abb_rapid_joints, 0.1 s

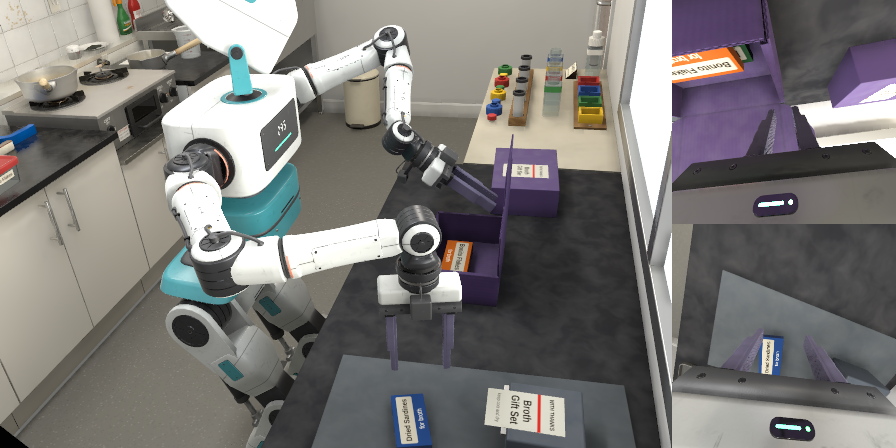R joints 88 56 -82 78 -92 96 -84, 523 -398 82, 0 1 -100, 97 26 0, 76. L joints 111 29 -124 116 36 -66 109, 593 119 114, 82 0 -57, 1 100 0, 30. Torso joints 288. Base. Camera 674 -1188 832, -29 81 -51, 95 29 -8
T_ROB_R: MoveAbsJ [88.1,56.4,-81.7,77.9,-92.2,96.3,-83.6], vmax, fine, tool0;
T_ROB_R: g_MoveTo 75.8;
T_ROB_L: MoveAbsJ [110.9,29.3,-123.6,116.2,35.7,-66.3,108.6], vmax, fine, tool0;
T_ROB_L: g_MoveTo 30.2;
Set_torso [287.7];
Set_base [0.0,0.0,0.0];

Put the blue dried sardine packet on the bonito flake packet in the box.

T_ROB_R: MoveAbsJ [86.7,59.8,-81.7,73.0,-93.2,94.6,-94.0], vmax, fine, tool0;
T_ROB_L: MoveAbsJ [110.9,29.2,-123.5,116.2,35.7,-66.4,108.6], vmax, fine, tool0;
